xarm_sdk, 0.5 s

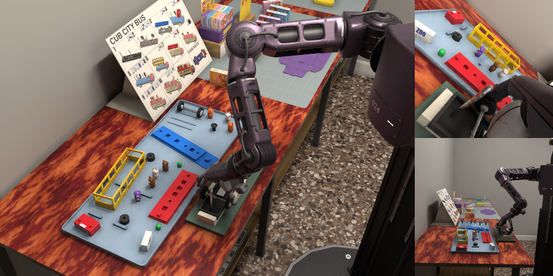R 474 -99 62, 1 0 -100, 75 -67 1, 81, tips 13 -9 104, 20 88 105, 5 84 105, -8 36 47, -18 35 43. Base. Camera 718 696 987, -20 -73 -66, -97 26 0
arm.set_servo_cartesian([473.9, -98.9, 62.4, 179.5, -0.2, 48.3])
arm.set_gripper_position(850)
arm.move_thumb(13.0, -8.9, 103.8)
arm.move_index(19.6, 88.1, 104.7)
arm.move_middle(4.7, 84.4, 105.0)
arm.move_ring(-8.1, 36.1, 46.9)
arm.move_little(-18.3, 34.6, 43.0)
base.move(0.0, 0.0, 0.0)

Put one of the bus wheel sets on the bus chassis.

arm.set_servo_cartesian([474.1, -98.2, 47.2, 179.1, -0.4, 48.8])
arm.set_gripper_position(716)
arm.move_thumb(12.2, 2.5, 106.5)
arm.move_index(19.0, 83.8, 106.0)
arm.move_middle(5.3, 77.9, 105.2)
arm.move_ring(-8.2, 36.2, 46.7)
arm.move_little(-17.8, 34.8, 43.7)
